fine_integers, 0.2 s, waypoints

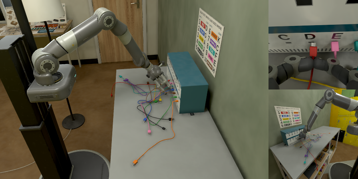R 752 310 57, 68 3 -73, -4 -100 -8, 0, tips 0 -11 159, 30 98 175, 0 8 161, -30 94 177. Base. Camera 510 -1015 893, 0 83 -55, 100 -4 -5
75208,30981,5733,-28683,1022,-11180,0,0,-1097,15887,3034,9831,17473,0,796,16147,-3034,9408,17682,0,0,0

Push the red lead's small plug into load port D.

75594,31404,5229,-28601,914,-11132,0,0,-402,15479,3034,9436,17667,0,-325,15475,-3034,9338,17689,-4,1,3
